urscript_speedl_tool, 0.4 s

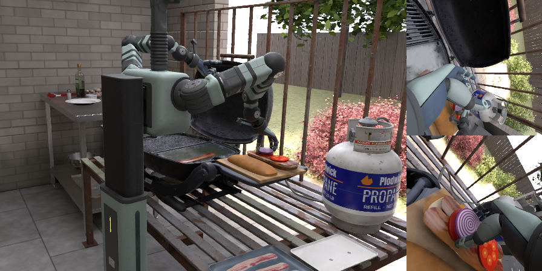R 285 453 1631, 2 100 2, 84 -2 55, 69, tips 13 -3 104, 18 79 105, 3 78 105, -10 74 102. L 80 114 1806, 99 -1 -13, -9 -77 -63, 39, tips 12 -4 104, 13 -74 105, 6 -37 62, -8 -34 55. Base. Camera 772, 1 24 97, 100 -2 0

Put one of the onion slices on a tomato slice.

speedl(in_tool([0.000, 0.000, 0.000, 0.00, 0.00, 0.00]), a=5) # right
rq_move(24) # right
set_thumb([0.000, -0.009, -0.001]) # right
set_index([0.000, 0.005, 0.000]) # right
set_middle([0.001, 0.009, 0.000]) # right
set_ring([0.000, 0.006, 0.000]) # right
speedl(in_tool([0.000, 0.000, 0.000, 0.00, 0.00, 0.00]), a=5) # left
rq_move(131) # left
set_thumb([0.000, 0.000, 0.000]) # left
set_index([0.000, 0.000, 0.000]) # left
set_middle([0.000, 0.000, 0.000]) # left
set_ring([0.000, 0.000, 0.000]) # left
set_base([0.000, 0.000, 0.000])
